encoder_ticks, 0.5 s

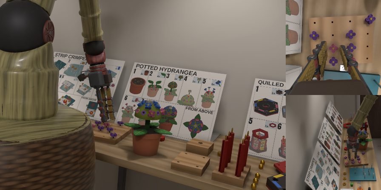R joints -41 30 27 92 -25 36 122, 499 311 67, 12 -23 -97, -87 -49 0, 33. Torso joints 260. Base. Camera -255 -707 412, 67 72 -19, 74 -66 8
1586,2385,2358,3098,1762,2462,3439,33,260,0,0,2048

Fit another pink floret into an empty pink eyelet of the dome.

1585,2403,2368,3088,1752,2448,3446,34,260,0,0,2048
